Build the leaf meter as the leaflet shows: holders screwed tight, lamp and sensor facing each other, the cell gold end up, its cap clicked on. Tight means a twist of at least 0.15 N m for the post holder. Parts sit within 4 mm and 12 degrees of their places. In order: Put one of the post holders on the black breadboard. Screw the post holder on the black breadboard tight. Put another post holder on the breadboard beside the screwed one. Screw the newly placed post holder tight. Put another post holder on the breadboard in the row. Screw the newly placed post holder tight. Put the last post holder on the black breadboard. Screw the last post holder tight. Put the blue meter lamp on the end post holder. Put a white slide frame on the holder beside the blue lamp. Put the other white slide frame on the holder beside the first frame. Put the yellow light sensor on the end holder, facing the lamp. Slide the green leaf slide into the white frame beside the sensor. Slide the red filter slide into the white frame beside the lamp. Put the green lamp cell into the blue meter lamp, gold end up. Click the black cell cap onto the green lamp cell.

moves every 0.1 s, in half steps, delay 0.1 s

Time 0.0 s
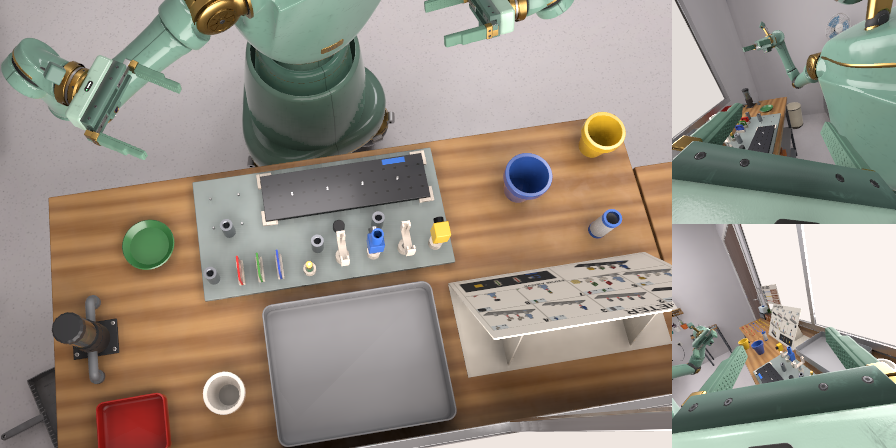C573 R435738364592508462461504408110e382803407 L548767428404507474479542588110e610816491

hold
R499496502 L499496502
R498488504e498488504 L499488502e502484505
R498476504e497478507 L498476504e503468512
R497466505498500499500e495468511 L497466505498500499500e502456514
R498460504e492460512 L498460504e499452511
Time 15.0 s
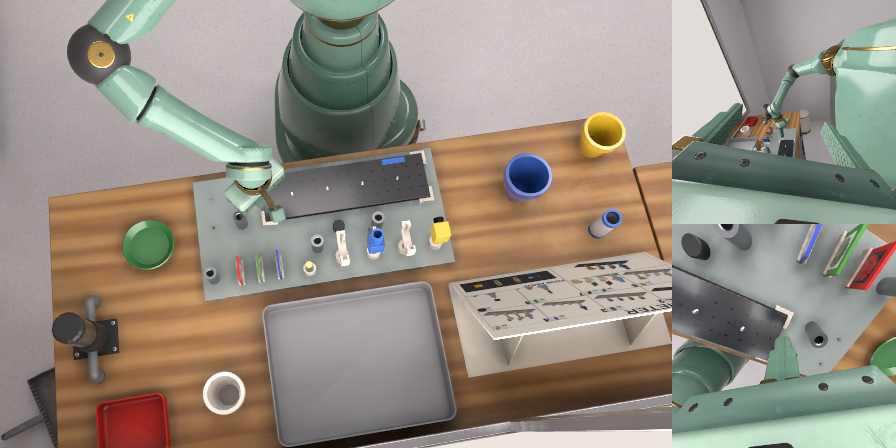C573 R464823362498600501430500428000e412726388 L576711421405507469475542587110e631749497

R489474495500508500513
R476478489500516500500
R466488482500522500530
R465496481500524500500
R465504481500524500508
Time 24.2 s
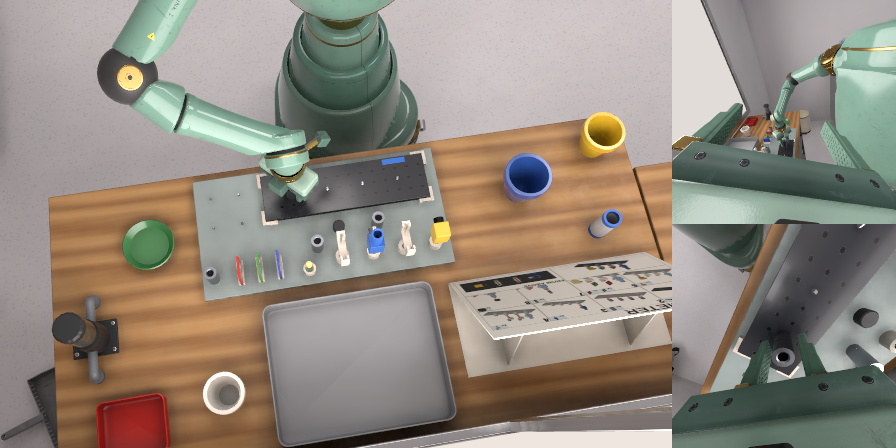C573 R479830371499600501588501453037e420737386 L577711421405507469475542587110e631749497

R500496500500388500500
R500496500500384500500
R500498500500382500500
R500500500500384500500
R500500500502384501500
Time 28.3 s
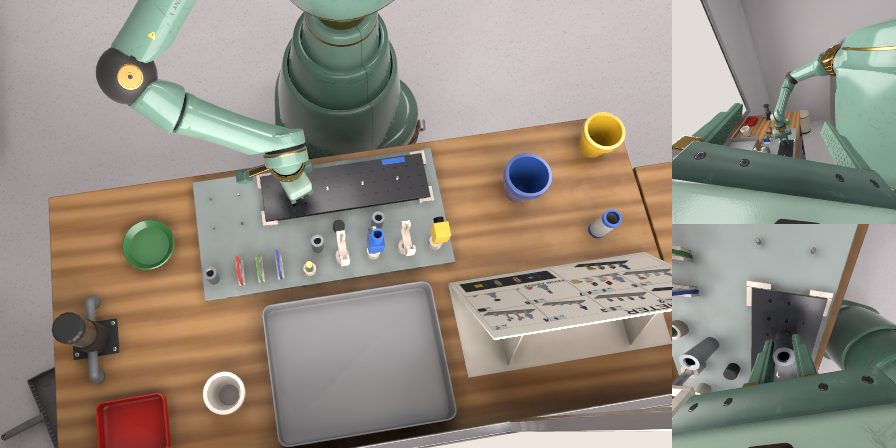C573 R479830371500600500470499595024e420736385 L576711421405507469475542587110e631749497

R500500500501616503500
R500500500502616501500
R500500500500616500500
R500500500500616500500
R500500500500616500500
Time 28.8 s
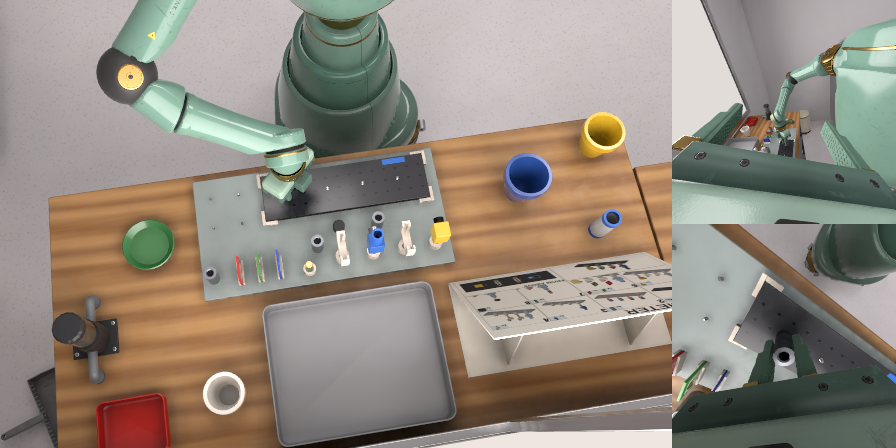C573 R479830371499600501564500577024e420736385 L577711421405507469475542587110e631749497

R501500498500616500500
R501500498500618500500
R501500498499618502500e501498498
R498500499499616502500
R498500499500590500514
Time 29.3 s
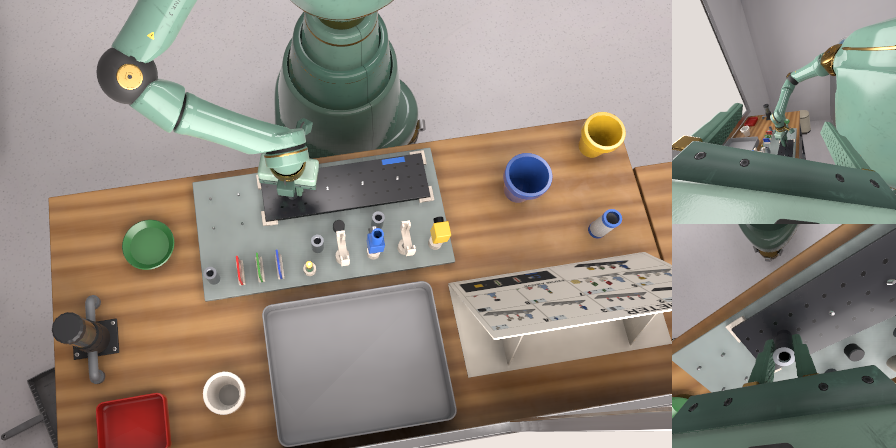C573 R479830371499600501594501465024e420737385 L576711421405507469475542587110e631749497

R498500499500542500513
R498500499499510502500
hold
R502498501500474500500
R502498501500426500500
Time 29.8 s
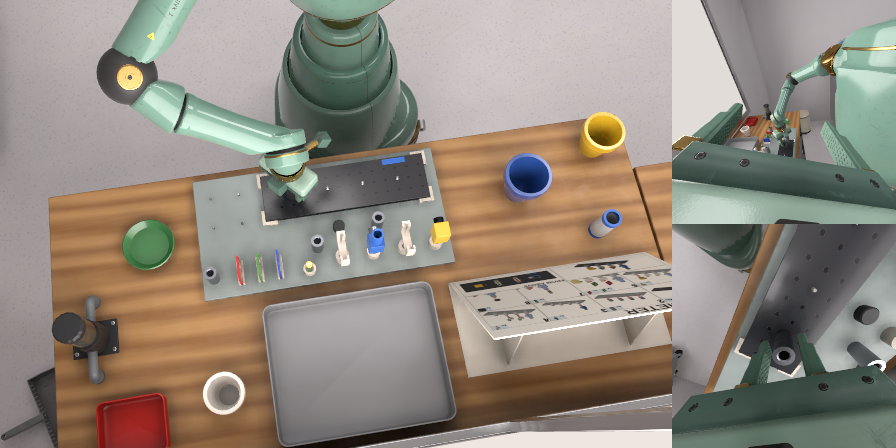C573 R479830371499600500581501441037e420737385 L577711421405507469475542587110e631749497

R500500500500394500500
R499500502502384501500
R499500502502382501500
R500500500500384500500e502492496
R498498499501384498500
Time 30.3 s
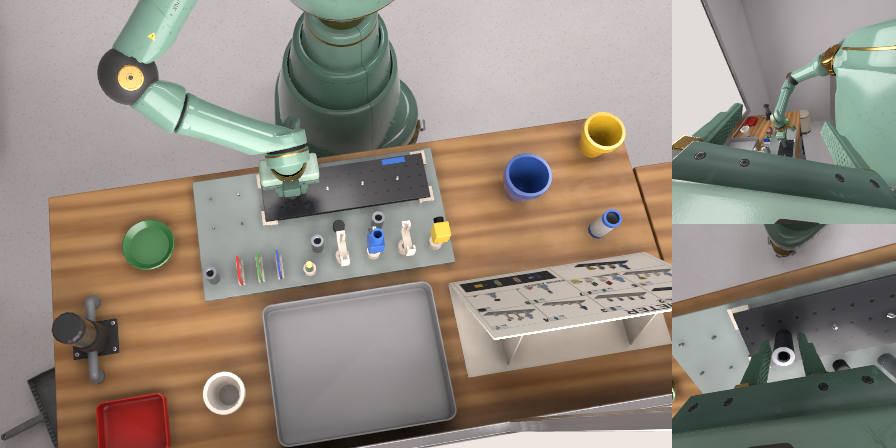C573 R479830371499600501593501538037e420736385 L577711421405507469475542587110e631749497

R500498500500384500500
R499500502500384500500
R499500502502382501500
R498500499500382500500
R500500500500384500500
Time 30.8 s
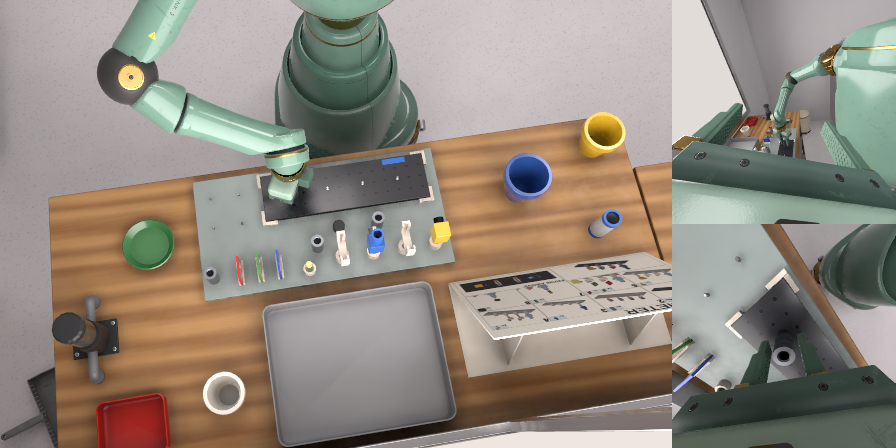C573 R479830371499600501506499600037e420736385 L577711421405507469475542587110e631749498

R499500502500384500500
R500498500500384500500e503492495
R500498500500384500500
R500498500500384500500
R499500502500384500500
